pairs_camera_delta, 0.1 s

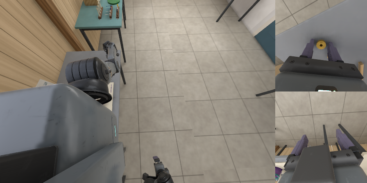R 126 492 595, 0 37 93, 17 91 -37, 94. L -278 -346 1043, 0 37 93, -51 80 -32, 44. Base. Head 80 68. Camera 857, 0 -37 -93

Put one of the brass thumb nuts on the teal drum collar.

R: position x=+0 y=+0 z=+0 | L: position x=+0 y=+1 z=+2 rotation rx=+0.1 ry=-0.1 rz=+0.0 grip=-40 | base forward=+0 left=+0 turn_left=+0.0 | head pan=-0.1 tilt=+0.0
